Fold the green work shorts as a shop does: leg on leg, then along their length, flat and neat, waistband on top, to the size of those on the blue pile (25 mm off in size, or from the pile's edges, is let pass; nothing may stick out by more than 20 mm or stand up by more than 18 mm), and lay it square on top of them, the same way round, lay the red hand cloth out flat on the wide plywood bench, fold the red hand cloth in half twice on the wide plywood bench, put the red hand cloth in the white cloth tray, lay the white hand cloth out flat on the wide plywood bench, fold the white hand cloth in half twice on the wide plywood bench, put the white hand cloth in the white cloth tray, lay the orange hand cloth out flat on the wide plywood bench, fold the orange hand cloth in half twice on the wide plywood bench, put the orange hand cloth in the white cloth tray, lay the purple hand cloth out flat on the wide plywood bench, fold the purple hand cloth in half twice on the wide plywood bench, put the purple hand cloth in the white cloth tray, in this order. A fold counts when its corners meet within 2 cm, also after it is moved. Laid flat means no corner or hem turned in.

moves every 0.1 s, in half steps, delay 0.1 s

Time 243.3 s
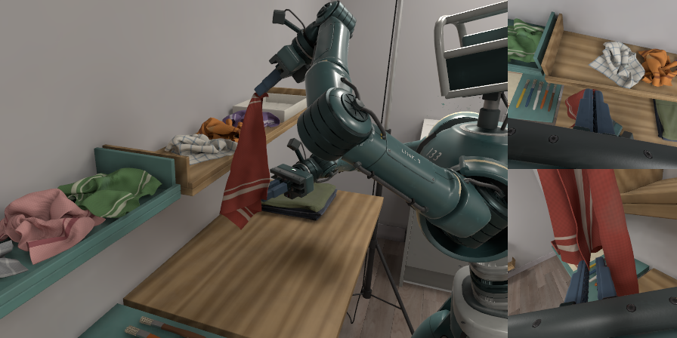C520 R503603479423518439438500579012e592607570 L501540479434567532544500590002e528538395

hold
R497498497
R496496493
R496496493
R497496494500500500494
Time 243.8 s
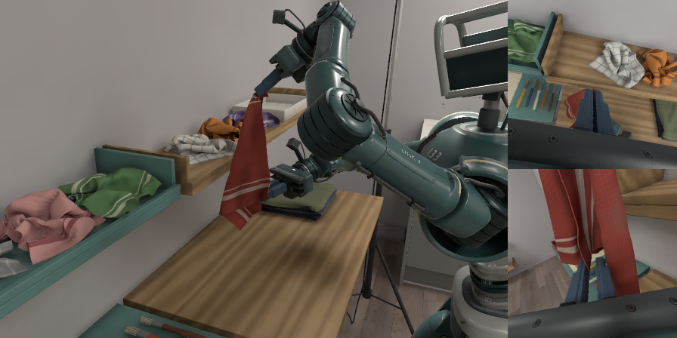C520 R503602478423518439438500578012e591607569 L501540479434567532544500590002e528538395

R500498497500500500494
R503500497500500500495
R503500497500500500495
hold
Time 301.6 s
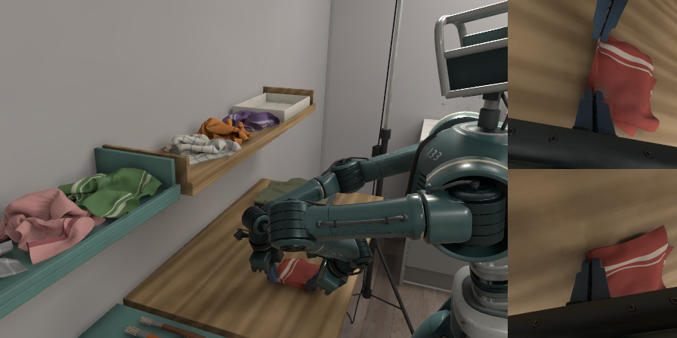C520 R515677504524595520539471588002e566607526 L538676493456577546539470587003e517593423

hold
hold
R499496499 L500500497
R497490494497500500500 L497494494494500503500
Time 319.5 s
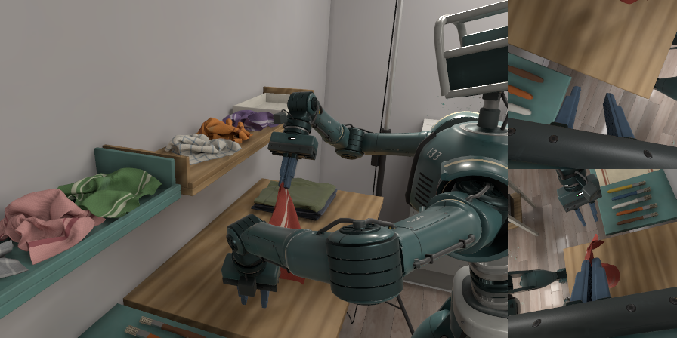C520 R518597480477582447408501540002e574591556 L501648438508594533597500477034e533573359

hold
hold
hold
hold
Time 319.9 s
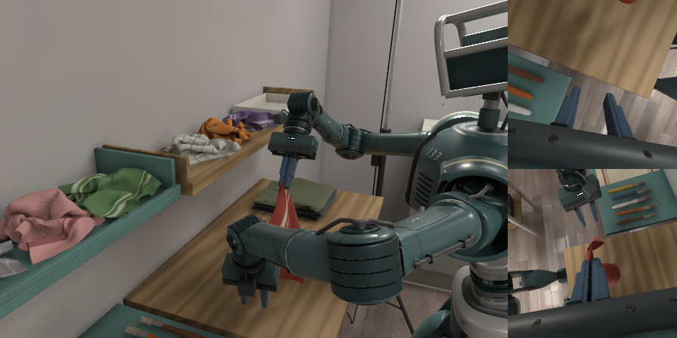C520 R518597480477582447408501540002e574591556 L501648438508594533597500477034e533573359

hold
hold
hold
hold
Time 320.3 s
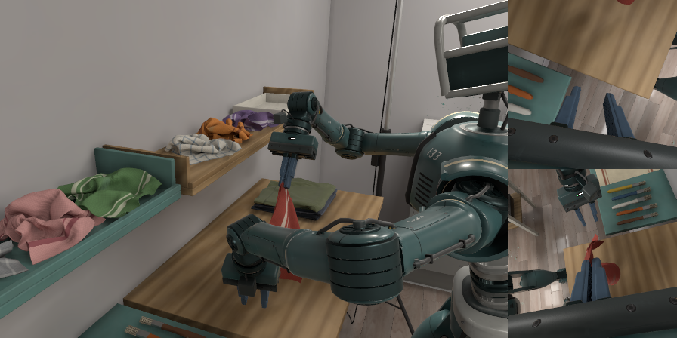C520 R518597480477582447408501540002e574591556 L501648438508594533597500477034e533573359

hold
hold
hold
hold
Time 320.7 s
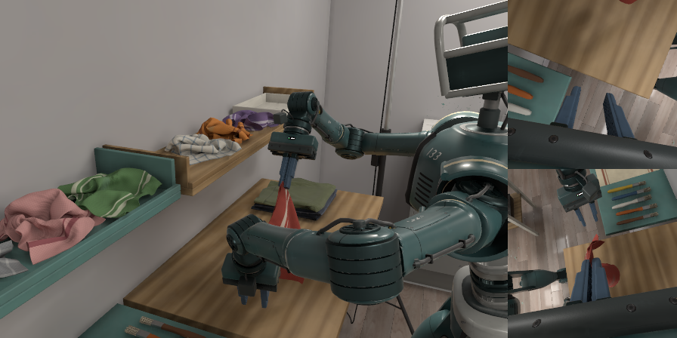C520 R518597480477582447408501540002e574591556 L501648438508594533597500477034e533573359

hold
R499500501501496501500 L500496500503500497500
R499498501501492501500 L500492500507502496500
R500498503500486500500 L501484501513504496500
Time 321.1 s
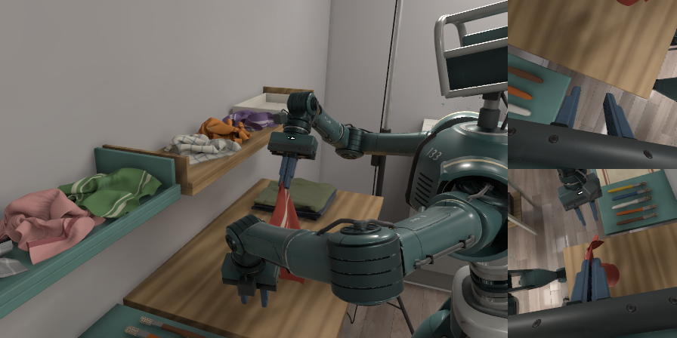C520 R518597480478582447408500538002e574591556 L501647438509593535597499477034e533573358

R498498504500482500500 L504478502520504495503
R498498504500478500500 L506476503523504495500
R498498504500476500500 L504474504523504492500
R497500506500478500500 L503474503523506492500
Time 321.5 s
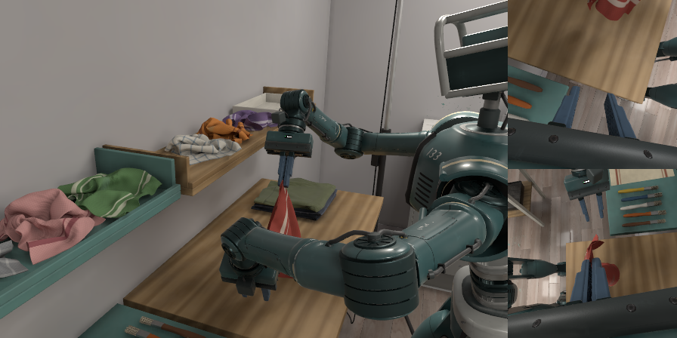C520 R517597481486582444403500525002e573590555 L502643438514587548596500473037e537575355

R497498506500478500500 L504474502524506494500
R498498504500476500500 L506474503524504494500
R498498504501476501500 L506474503524504491503
R498500504501478501500 L506474503523506492500
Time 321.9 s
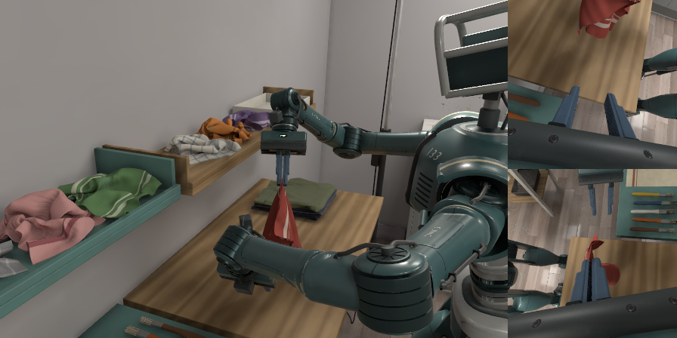C520 R517596482496582443400500507002e571589552 L503637439520576562595499470037e540577351

R497500506500478500500 L506474503523506492500
R498500504500476500500 L506472503523504492500
R498498504500476500500 L507474504524504491500
R500498506500476500500 L510474510524504491500
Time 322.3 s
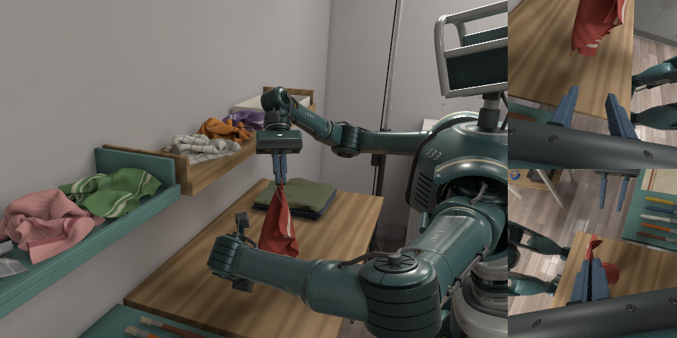C520 R516596483506582443401500489003e569587549 L504631440527562574594500466040e542578350

R498500507501474501500 L511474515523504489500
R497500506501474501500e493474487 L512474519523504489503
R498500504501476501500e492462491 L513474520524502491500
R497498506501476501500 L516472523524502491500
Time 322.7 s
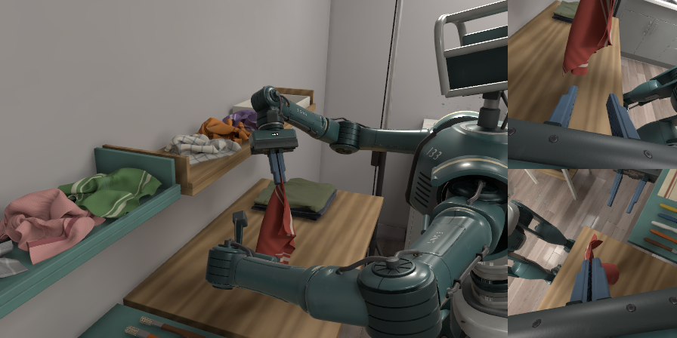C520 R516596484517582446405499470003e567584546 L506625443533545583593499463043e542580350

R497498506500476500500e492468483 L516474526522504491500e499508501
R497500506501474499500 L517476527522504491500e490500507
R498500507501478501500e492466483 L516476526522504491500
R500500503501484501500 L511482520516502493500
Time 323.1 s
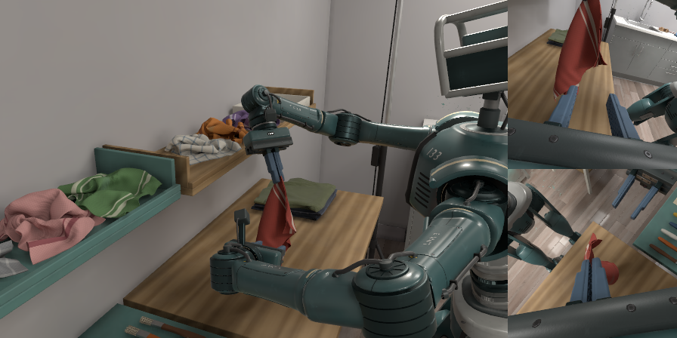C520 R515596486527583451412500453003e566577542 L510619449538528588592499461043e541581350

R498498504500490500500 L508490512510502496500
L505494506
hold
L500500500
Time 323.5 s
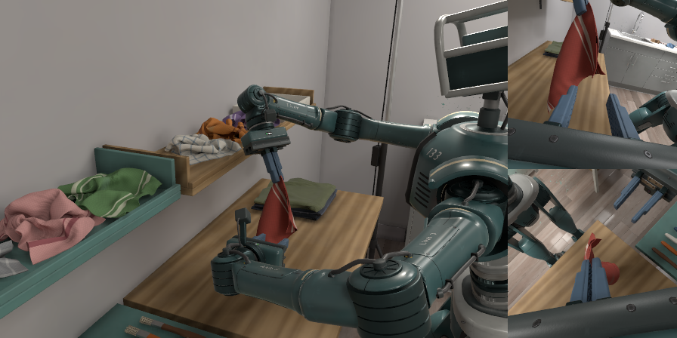C520 R515596486530583452415500447003e565573540 L511617451540521589591499460043e540581352

hold
hold
hold
hold
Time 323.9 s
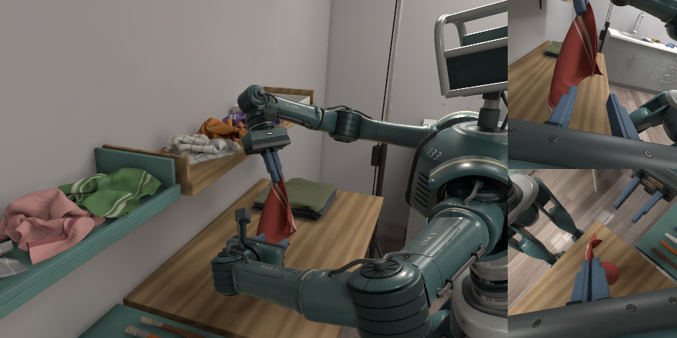C520 R515596486529583452415500447003e565573540 L511617451540521589591499460043e540581352

hold
hold
hold
hold
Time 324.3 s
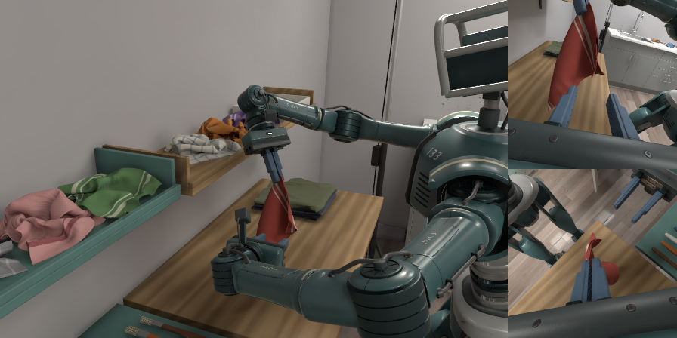C520 R515596486529583452415500447003e565573540 L511617451540521589591499460043e540581352

hold
hold
L503500506500500500503
L505502511503500500507
L511504520
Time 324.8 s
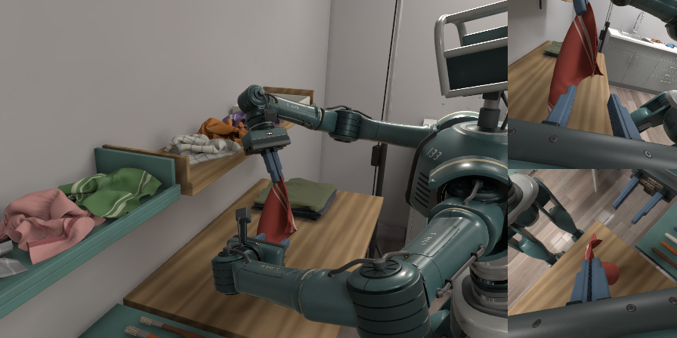C520 R515596486529583452415500447003e565573540 L512617452540521589591500460050e539581352

L516504529504498499505
L517504533
L519502535504500499500
L516500534
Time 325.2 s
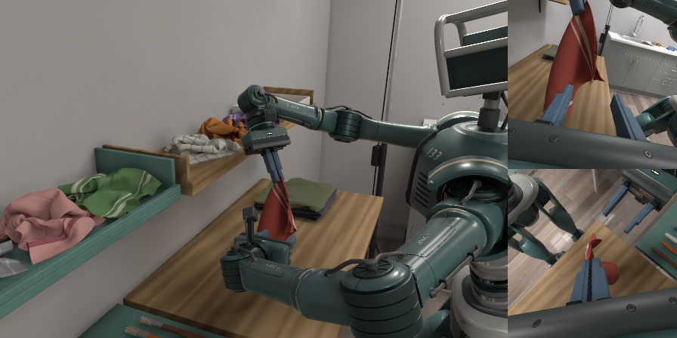C520 R515596486529583452415500447003e565573540 L515618458539518590592500460055e538583353

L516502534
L514502536
L516500537
L516500534
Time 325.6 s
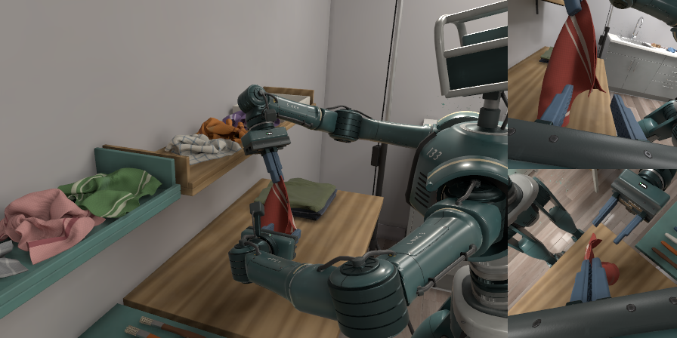C520 R515596486529583452415500447003e565573540 L519618466539517590592500460055e535584356

L513500532
L511500523e488496514
Re501494501 L508500514
L504500507
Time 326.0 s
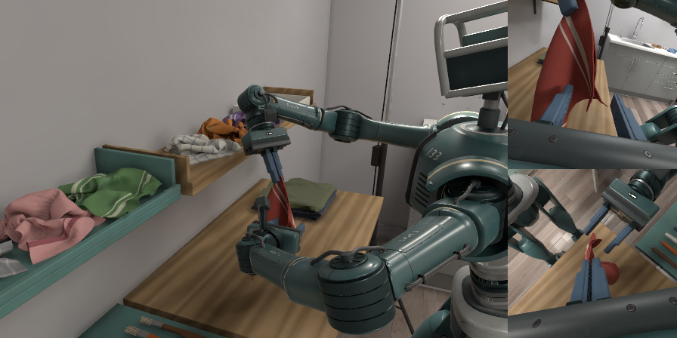C520 R515596486529583452415500447003e565574540 L521618473539517590592500460055e532584360

hold
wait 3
L500500500500500500489
hold
hold
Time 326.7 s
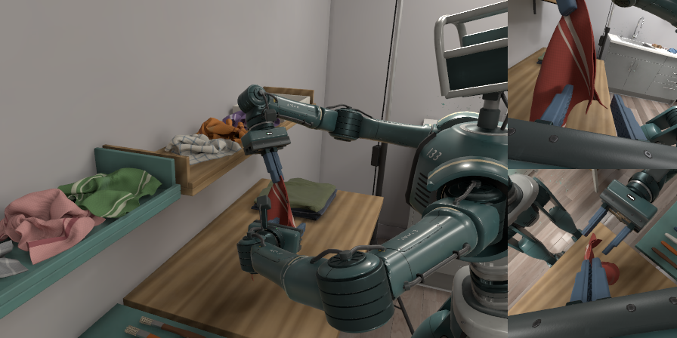C520 R515596486529583452415500447003e565573540 L522618473539517590592500460053e532584360

hold
L500500500500500500489
hold
hold
